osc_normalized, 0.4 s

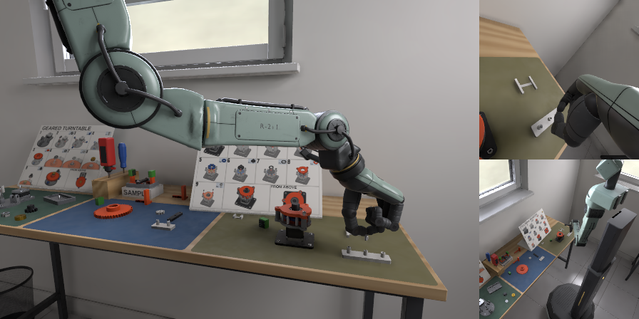R 474 -395 832, 0 0 -100, 61 -80 0, 0, tips 23 44 129, 25 66 131, 8 52 80, -13 49 71. Base. Camera -147 -390 1096, 89 42 -17, 43 -90 -1

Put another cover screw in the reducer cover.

[0.153, 0.336, 0.366, 0.005, -0.001, -0.285, 1.00, -0.003, 0.007, -0.004, 0.000, 0.000, 0.000, 0.000, 0.007, -0.003, 0.000, 0.005, -0.006, 0.000, 0.000, 0.000]
